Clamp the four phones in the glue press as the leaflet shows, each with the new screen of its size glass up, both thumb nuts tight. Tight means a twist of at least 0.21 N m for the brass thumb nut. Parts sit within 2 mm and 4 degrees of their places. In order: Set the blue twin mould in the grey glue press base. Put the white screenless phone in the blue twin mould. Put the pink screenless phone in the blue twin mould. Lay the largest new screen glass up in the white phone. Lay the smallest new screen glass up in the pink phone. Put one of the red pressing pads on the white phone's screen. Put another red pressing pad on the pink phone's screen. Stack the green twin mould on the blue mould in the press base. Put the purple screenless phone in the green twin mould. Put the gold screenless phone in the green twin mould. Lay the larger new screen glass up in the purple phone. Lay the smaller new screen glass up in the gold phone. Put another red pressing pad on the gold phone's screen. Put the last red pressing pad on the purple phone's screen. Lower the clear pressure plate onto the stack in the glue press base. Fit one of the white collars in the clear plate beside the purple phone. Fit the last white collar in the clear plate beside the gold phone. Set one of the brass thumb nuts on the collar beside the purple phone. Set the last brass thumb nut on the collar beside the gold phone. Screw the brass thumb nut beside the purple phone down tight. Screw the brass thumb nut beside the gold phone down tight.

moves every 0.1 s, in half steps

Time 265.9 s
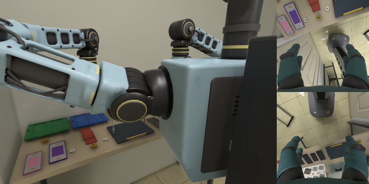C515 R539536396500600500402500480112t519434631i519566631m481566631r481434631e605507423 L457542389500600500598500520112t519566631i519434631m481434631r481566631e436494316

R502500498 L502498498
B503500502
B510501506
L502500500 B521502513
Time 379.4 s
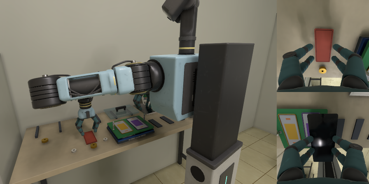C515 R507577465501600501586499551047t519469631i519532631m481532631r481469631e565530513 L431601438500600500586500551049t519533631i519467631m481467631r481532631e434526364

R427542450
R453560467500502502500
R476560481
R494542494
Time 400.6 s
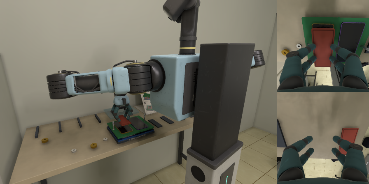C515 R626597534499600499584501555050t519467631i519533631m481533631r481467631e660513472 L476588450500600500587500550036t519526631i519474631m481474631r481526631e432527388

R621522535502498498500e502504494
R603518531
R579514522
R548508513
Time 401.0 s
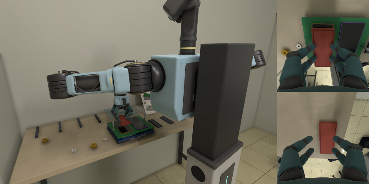C515 R645601540499600500583501555050t519467631i519533631m481533631r481467631e660513472 L476588450500600499587500550036t519526631i519474631m481474631r481526631e432527388

hold
hold
hold
hold
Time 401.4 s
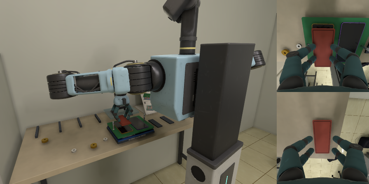C515 R648601540500600500583500555050t519467631i519533631m481533631r481467631e660513472 L476588450500600499587500550036t519526631i519474631m481474631r481526631e432527388

hold
hold
R498498496
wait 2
R498498498
hold
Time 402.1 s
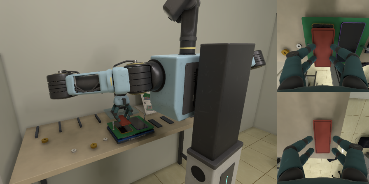C515 R648601540500600500583500555050t519467631i519533631m481533631r481467631e660513472 L476588450500600499587500550036t519526631i519474631m481474631r481526631e432527388

hold
R500514498 L498516498
R500528496500502500500 L498534496
R500538496 L498544496
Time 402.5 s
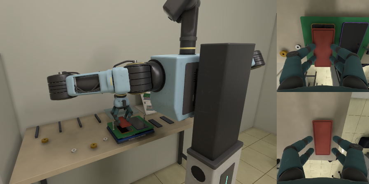C515 R648604540500600500584500555050t519467631i519533631m481533631r481467631e660514473 L476592449500600499587501550036t519526631i519474631m481474631r481526631e432528388

R500536496t500505500i500495500m500495500r500505500 L500540498
R500524498 L500528498
Rt500505500i500495500r500505500 L500518498
Rt500505500i500495500m500495500r500505500
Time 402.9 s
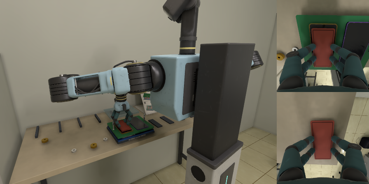C515 R648608540500600500584500555041t519471631i519529631m481529631r481471631e659514475 L476596449500600499587500550036t519526631i519474631m481474631r481526631e432531388

Ri500495500m500495500r500505500 L500504496
Rt500505500i500495500m500495500r500505500 L500502498
R500500498t500502500i500495500m500495500r500505500
Rt499500500i500499500m500501500r500505500
Rt500503499i500495499m500496499r500504499
Rt500506498i500490497m500491497r500510497
R500500498t500510498i500485496m500485496r500514496
hold
R498498496
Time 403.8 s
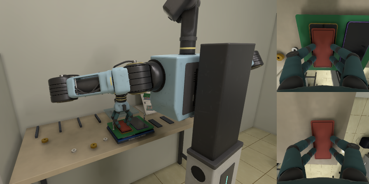C515 R648608540500600500584500555036t518474631i519526631m481526631r481474631e659514475 L476597449500600499587500550036t519526631i519474631m481474631r481526631e432531388

R484486494 L500500498t500493498i500510497m500510497r500490497
R464472487 Lt500499500i500502499m500502499r500498499
R433462478500502500500e504496486 Lt500503500i500496500m500496500r500503500
R407460470 L498498496t500504500i500496500m500496500r500504500
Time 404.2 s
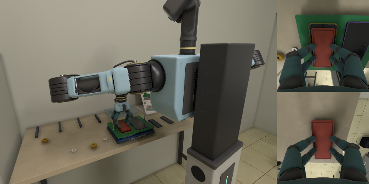C515 R642605539500600500584500554036t518474631i519526631m481526631r481474631e659513473 L476597450500600499587501550036t519526631i519474631m481474631r481526631e432531388

R387462465 L500494498t500505500i500495500m500495500r500505500
R381466463 L498486498t500502500i500497500m500497500r500503500
R377468461 L496472500500494500500i500499500m500499500
R377470459500502502500e493508522 L490460500500484500500t500495500i500505500m500505500r500495500
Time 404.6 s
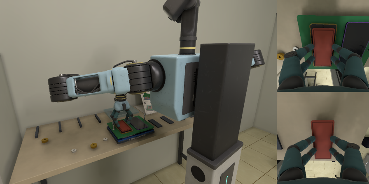C515 R622599533501600500584499554036t518474631i519526631m481526631r481474631e659512473 L476595450500600500586500550044t519530631i519470631m481470631r481530631e432530388

R377468457e491514528 L484454500500472500500
R377468457500502502500 L480456499500462500500i500505500m500505500r500495500
R377468455 L476458501500456500500t500496500i500505500m500505500r500495500
R379470453 L472460503500454500500t500496500i500505500m500505500r500495500
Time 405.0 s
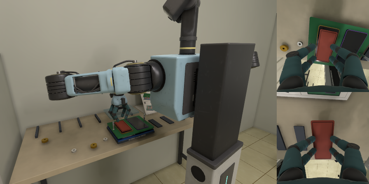C515 R601593526500600501585499553036t518474631i519526631m481526631r481474631e657515480 L473587450500600500575500567034t519525631i519475631m481475631r481525631e432527386

R379470449498502502500 L468462503500456500500t500500501i500501500m500501500r500499500
R381470447 L464466503500456500500t500497499i500506498m500506498r500494498
R383468445 L462472503500456500500t500498500i500501500m500501500r500499500
R383468445500502500500 L458476505500454500500t500497499i500505499m500505499r500495499
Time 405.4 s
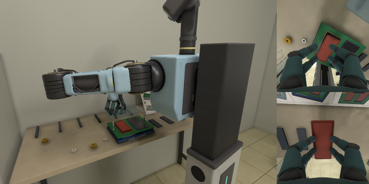C515 R580588517500600500585500552036t518474631i519526631m481526631r481474631e650519492 L467581451500600500554500584026t519522631i519480630m481480630r481520630e431525383

R385468441 L454484507500454500500t500495499i500508498m500508498r500492498
R386470439 L452488507500456500500t500501500i500499500m500499500r500501500
R388470435e402524581 L452494507500456502500t500501501i500497501m500497501r500503501
R390468433500502502500e390518575 L452496505500456502500
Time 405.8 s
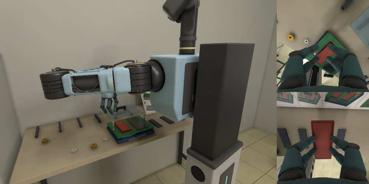C515 R560583507501600500586499552036t518474631i519526631m481526631r481474631e636524507 L458579453501600500529500596023t519521630i519482630m481482630r481518630e431524381

R392468431e376512567 L454500505500456502500
R392472429e366510559 L454502505500456500500
R394476425 L452504507502454500500
R394480423498502502500 L452506507502454500500
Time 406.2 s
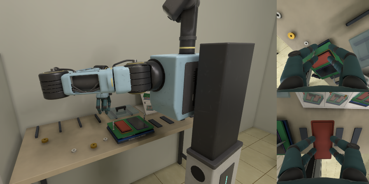C515 R540578495501600501586499551036t518474631i519526631m481526631r481474631e613526518 L450579454501600499502501600026t519521631i519479631m481479631r481521631e431524380

R396482421 L452506507500456502500
R396486419 L454508505500456502500
R398492417 L454508505500456502500
R398498415 L456510507500456502500
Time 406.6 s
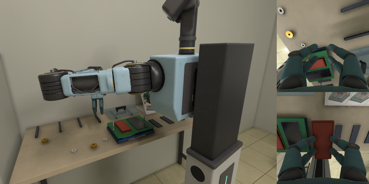C515 R522575482501600500587499550036t518474631i519526631m481526631r481474631e587527520 L441581455500600500475501597026t519521631i519479631m481479631r481521631e431525379

R398504415500502502500 L456510507500456502500e500498508
R402512417 L458508507500458502500e500498508
R408530422 L472504503502472502500e500498504
R420548430 L488500502502486500500e500500502
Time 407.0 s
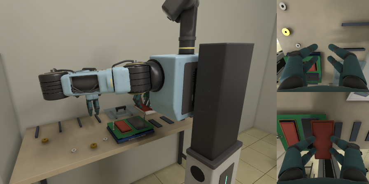C515 R504577467502600500587498549036t518474631i519526631m481526631r481474631e564528513 L434582456500600499452501588026t519521631i519479631m481479631r481521631e431525380

R443560451
R469560471
R490542490
R500522498
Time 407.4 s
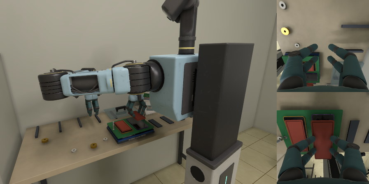C515 R496586461501600500587498549036t518474631i519526631m481526631r481474631e556533507 L433582456501600500451500587026t519521631i519479631m481479631r481521631e431524380

hold
hold
hold
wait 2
R504500502
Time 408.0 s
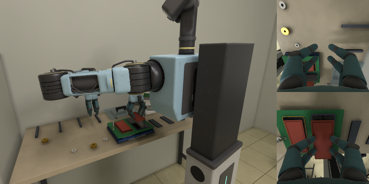C515 R496588461500600500587500549036t518474631i519526631m481526631r481474631e556533508 L433582456500600500451500587026t519521631i519479631m481479631r481521631e431524380

R506500504 L504498500
hold
hold
L504498500
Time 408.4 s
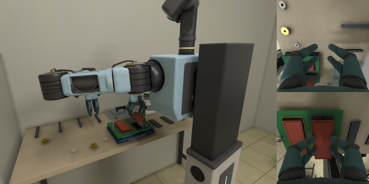C515 R496588461500600500587500549036t518474631i519526631m481526631r481474631e557533508 L434582457500600500451500587026t519521631i519479631m481479631r481521631e431524380

hold
hold
R502516498
R504534496
R504544496
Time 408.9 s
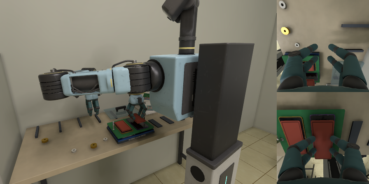C515 R497592461501600500587499549036t518474631i519526631m481526631r481474631e557534508 L434582457500600500451500587026t519521631i519479631m481479631r481521631e431524380

R504540498
R502528500
R502518500
hold
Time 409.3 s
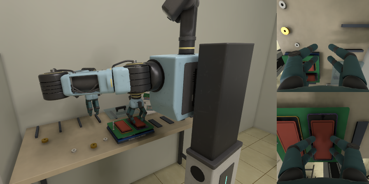C515 R496597461501600500587499549036t518474631i519526631m481526631r481474631e557537507 L434582457500600500451500587026t519521631i519479631m481479631r481521631e431524380

R504504498
R504502500
hold
hold
L515502526
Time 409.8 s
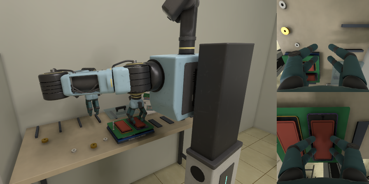C515 R497597461500600500587500549036t518474631i519526631m481526631r481474631e557537507 L434582457500600500451500587026t519521631i519479631m481479631r481521631e431524380

L531504553
L548508583
L557510600500500502500
L561510610
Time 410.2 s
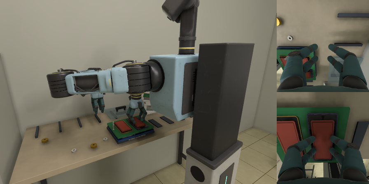C515 R497597461500600500587500549036t518474631i519526631m481526631r481474631e557537507 L440584469500600499451501587026t519521631i519479631m481479631r481521631e432526393

L563510612
L563510612
L563512612
L563512612
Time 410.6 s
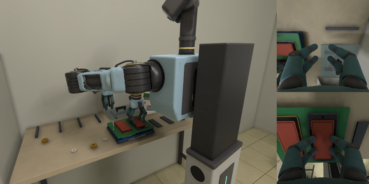C515 R497597461500600500587500549036t518474631i519526631m481526631r481474631e557537507 L449585486500600499451501587026t519521631i519479631m481479631r481521631e439528413

L563512612
L563510610
L561510606
L552508591
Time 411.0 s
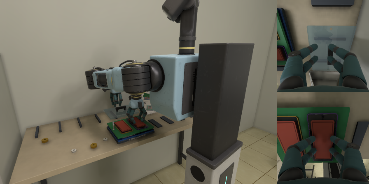C515 R497597461500600500587500549036t518474631i519526631m481526631r481474631e557537507 L461588507501600499451502587026t519521631i519479631m481479631r481521631e454528432

L540506571
L525502541
hold
hold
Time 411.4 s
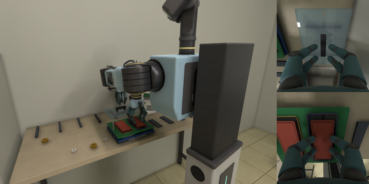C515 R497597461500600500587500549036t518474631i519526631m481526631r481474631e557537507 L466589517500600499451501587026t519521631i519479631m481479631r481521631e466528440

hold
hold
hold
hold
L500500496
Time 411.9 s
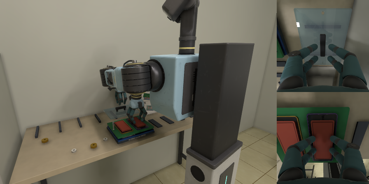C515 R497597461500600500587500549036t518474631i519526631m481526631r481474631e557537507 L466589517500600500451500587026t519521631i519479631m481479631r481521631e466528440

hold
hold
hold
R500500496t500509497m500486496
Rt500506498i500490497m500490497r500510497
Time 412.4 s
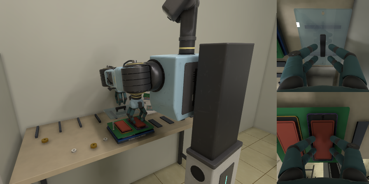C515 R497597461500600500587500549036t518474631i519526631m481526631r481474631e557537507 L466589517500600500451500587026t519521631i519479631m481479631r481521631e465528440

Rt500500499i500498499m500498499r500502499
Rt500496500i500503500m500503500r500497500
Ri500504500m500504500r500496500
Ri500505500m500505500r500495500
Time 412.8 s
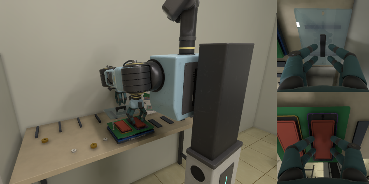C515 R497597461500600500587500549041t518471631i519528631m481528631r481472631e557537507 L466589517500600500451500587026t519521631i519479631m481479631r481521631e465528440

Rm500503500r500495500
Ri500502500r500498500
hold
R502498498r500501500
R502494498
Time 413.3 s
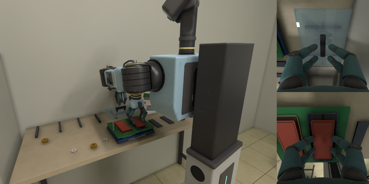C515 R497597461500600500587500549044t518470631i519530631m481530631r481469631e557537507 L466589517500600500451500587026t519521631i519479631m481479631r481521631e465528440

R502484500
R504462502
R506442504500498500500t500506500i500494500m500494500r500506500
R512436508500490500500t500501500i500498500m500498500r500502500
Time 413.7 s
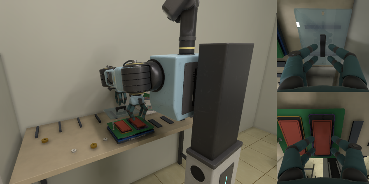C515 R497590461500600500587500550039t518473631i519528631m481528631r481472631e557535508 L466589517500600500451500587026t519521631i519479631m481479631r481521631e465528440

R518440512500478500500t500505499i500492499m500493499r500507499
R524450519500466500500t500505500i500495500m500495500r500505500
R529456525500460498500t500504500
R533466529500456498500t500504501i500496501m500496501r500504501
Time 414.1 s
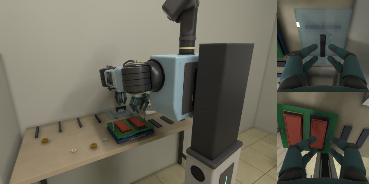C515 R501582465500600500575500566029t518477631i519523631m481523631r481477631e561530511 L466589517500600500451500587026t519521631i519479631m481479631r481521631e465528440

R537472531500454498500t500504500i500496500m500496500r500504500
R539478533500454500500t500503499i500496499
R541484537500454500500t500506498i500490497m500491497r500509497 L500500496
R541490537500456500500t500502499i500497499m500497499r500503499 L500510496
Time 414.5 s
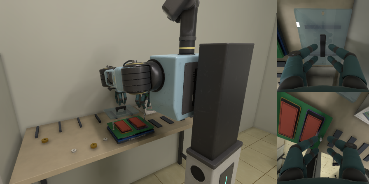C515 R508578471499600500554501584018t518482630i519516630m481517630r481483630e569527515 L466589517500600500451500587026t519521631i519479631m481479631r481521631e465528440

R541494537500456498500t500504499i500494498m500494498r500506498 L498522496
R541496537502456498500t500498502i500504502m500503502r500497502 L498530496
R541498537502454498500 L498530494
R541500537502454500500 L498530494
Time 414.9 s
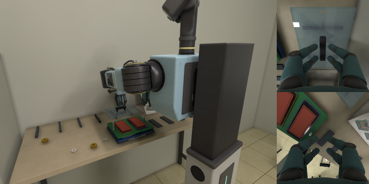C515 R515577478500600500529500596020t518481631i519518631m481518631r481482631e578526518 L466594516500600500451500587026t519521631i519479631m481479631r481521631e466530440

R543502537500454500500t500499500 L498526496t500495500i500505500m500505500r500495500
R543504535500456498500i500501500m500501500r500499500 L500518496
R543506537500456498500 Lt500495500
R541506537500456498500 Lt500495500i500505500m500505500r500495500
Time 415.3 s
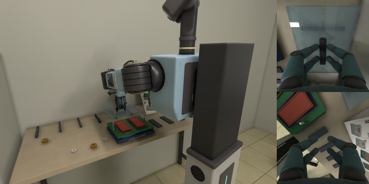C515 R522578484500600500506500600022t518481631i519519631m481519631r481481631e589526520 L465597516500600500451500587017t519517631i519483631m481483631r481517631e466532440

R541506537500454500500 Lt500495500i500505500m500505500r500495500
R541508535500454500500 Lt500499500i500501500m500501500r500499500
R541508535502454500500 Lt500491496i500514494m500514494r500486494
R541508535502454498500 Lt500483491i500526486m500526486r500474486
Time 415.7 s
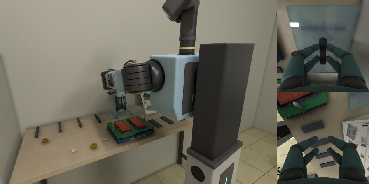C515 R530580491499600500474500597022t518481631i519519631m481519631r481481631e599526520 L465597516500600500451500587013t519514631i519485631m481485631r481515631e466532440

R541508537502456498500 Lt500477488i500533480m500533480r500467480
R541508535500456498500
R541508535500456500500 Lt500479489
R539506535500456500500
